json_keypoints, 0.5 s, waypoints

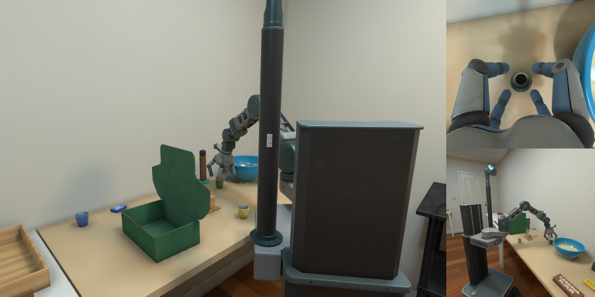R 637 398 69, 29 28 -92, 3 -96 -28, 68, tips 0 -43 158, 43 0 158, 0 43 158, -44 0 158. Base. Camera -740 189 504, 97 13 -20, 13 -99 0
{"arm": {"points": [602.4, 365.1, 178.8, 635.5, 440.2, 81.0, 637.9, 356.1, 56.4], "thumb": [0.0, -43.2, 157.8], "index": [43.4, 0.0, 157.7], "middle": [0.0, 43.4, 157.7], "ring": [-43.5, 0.0, 157.8]}, "base": [0.0, 0.0, 0.000]}

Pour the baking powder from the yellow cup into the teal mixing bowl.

{"arm": {"points": [526.9, 324.4, 225.6, 551.8, 408.7, 132.7, 568.5, 326.4, 104.7], "thumb": [0.0, -43.1, 156.8], "index": [44.2, 0.0, 158.1], "middle": [0.0, 44.0, 157.7], "ring": [-44.3, 0.0, 158.2]}, "base": [0.1, 0.0, 0.000]}
